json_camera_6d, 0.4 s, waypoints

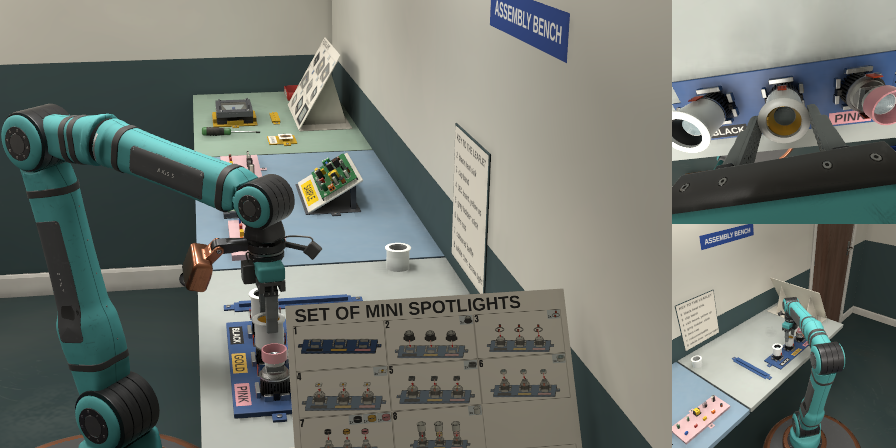R -122 172 1841, 1 95 32, 23 31 -92, 57. Base. Camera 858, -1 -95 -33
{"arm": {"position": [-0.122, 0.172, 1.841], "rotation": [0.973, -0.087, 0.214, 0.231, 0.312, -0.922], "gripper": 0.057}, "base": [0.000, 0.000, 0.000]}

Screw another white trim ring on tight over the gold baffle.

{"arm": {"position": [-0.122, 0.172, 1.841], "rotation": [0.977, -0.081, 0.198, 0.213, 0.314, -0.925], "gripper": 0.072}, "base": [0.000, 0.000, 0.000]}
